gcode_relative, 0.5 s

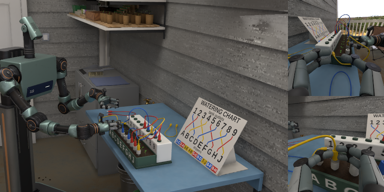R 692 28 110, 38 92 1, 92 -38 9, 5, tips 0 -14 129, 12 7 130, -12 9 131. L 572 162 146, 89 -45 -12, -46 -88 -8, 22, tips 0 20 129, 12 -19 130, -12 -19 130. Base. Camera 1704 -1625 842, -44 85 -28, 89 46 2

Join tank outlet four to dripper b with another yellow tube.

T1 G91 G1 X0.4 Y0.9 Z12.8 A-0.4 B-0.1 C0.0 S0.0
T2 G91 G1 X-0.2 Y-0.1 Z0.2
